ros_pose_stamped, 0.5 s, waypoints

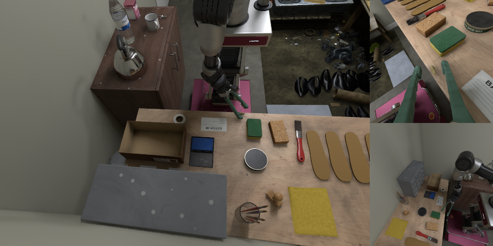R 445 79 21, 30 62 -73, 91 -42 1, 55. Camera 967 -72 860, -46 -14 -88, -11 99 -10
pose: {position: {x: 0.4445, y: 0.0789, z: 0.0206}, orientation: {x: -0.781, y: -0.503, z: -0.314, w: 0.195}}
gripper: {position: 0.0552}

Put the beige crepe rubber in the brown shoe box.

pose: {position: {x: 0.4448, y: 0.0789, z: 0.0204}, orientation: {x: -0.784, y: -0.497, z: -0.317, w: 0.196}}
gripper: {position: 0.0000}
